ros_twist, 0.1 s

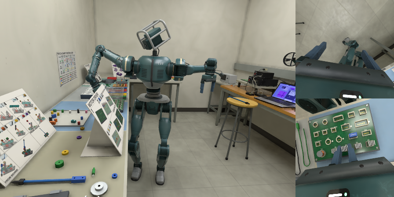R 141 -398 79, -13 51 -85, 97 25 1, 19. L 161 426 224, 0 -1 -100, 66 -75 1, 110. Base. Camera 1395 157 500, -95 -14 -29, -16 99 5

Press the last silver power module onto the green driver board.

right_twist: {linear: {x: 0.000, y: 0.000, z: 0.000}, angular: {x: 0.00, y: 0.00, z: 0.00}}
right_gripper: {position: 0.010}
left_twist: {linear: {x: 0.000, y: 0.000, z: 0.000}, angular: {x: 0.00, y: 0.00, z: 0.00}}
left_gripper: {position: 0.110}
cmd_vel: {linear: {x: 0.000, y: 0.000}, angular: {z: 0.00}}
